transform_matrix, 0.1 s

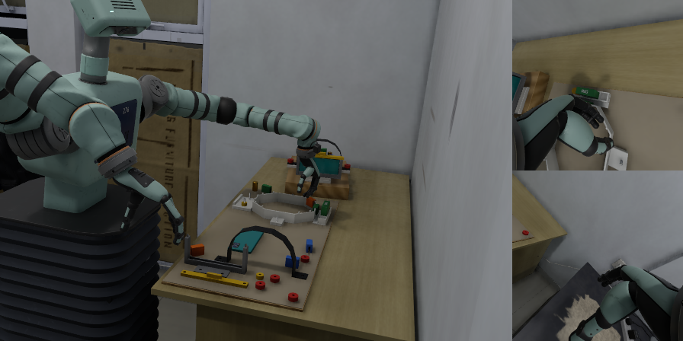R 391 -401 306, 0 0 -100, 100 0 0, 81, tips 13 -10 103, 18 89 104, 3 90 105. L 523 420 121, -25 -47 -85, -51 -68 53, 27, tips 13 -19 105, 17 -59 105, 4 -58 105. Base. Camera 752 -1147 685, -23 92 -30, 96 26 6
right matrix: -0.001 1.000 -0.002 0.391 1.000 0.001 0.000 -0.401 0.000 -0.002 -1.000 0.306; gripper: 0.081; thumb: 0.013 -0.010 0.103; index: 0.018 0.089 0.104; middle: 0.003 0.090 0.105
left matrix: 0.822 -0.510 -0.253 0.523 -0.565 -0.681 -0.466 0.420 0.065 0.526 -0.848 0.121; gripper: 0.027; thumb: 0.013 -0.019 0.105; index: 0.017 -0.059 0.105; middle: 0.004 -0.058 0.105
base: 0.000 0.000 0.000

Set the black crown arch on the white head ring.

right matrix: -0.001 1.000 -0.002 0.391 1.000 0.001 0.003 -0.401 0.003 -0.002 -1.000 0.306
left matrix: 0.836 -0.448 -0.318 0.520 -0.545 -0.603 -0.583 0.369 0.069 0.660 -0.748 0.121
